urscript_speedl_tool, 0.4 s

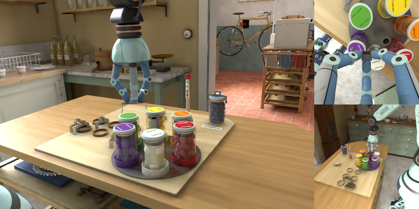R -67 179 644, 0 100 1, 94 0 -34, 14, tips 0 -18 146, 16 9 146, -8 4 143. Base. Camera 366, -1 30 95, 100 4 0

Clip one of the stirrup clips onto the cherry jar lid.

speedl(in_tool([0.024, 0.167, 0.017, 0.00, -0.02, 0.99]), a=5)
rq_move(255)
set_thumb([0.000, 0.000, 0.000])
set_index([0.000, 0.000, 0.000])
set_middle([-0.002, 0.002, 0.001])
set_base([0.000, 0.000, 0.000])
